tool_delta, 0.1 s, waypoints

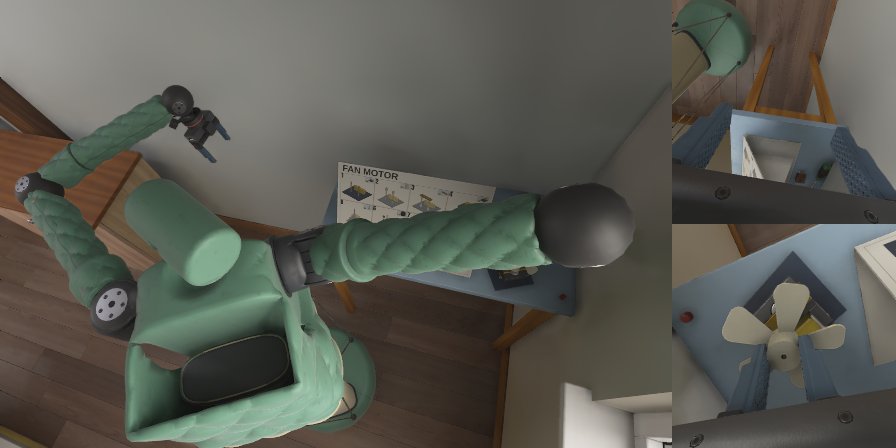R 415 1122 453, 0 100 1, -91 0 42, 27. L -541 913 825, 19 98 -7, 36 0 93, 90. Base. Camera 1296, -13 87 48, 99 15 0

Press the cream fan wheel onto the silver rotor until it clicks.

R501501502500500500490 L500500500500500499500 B500500500
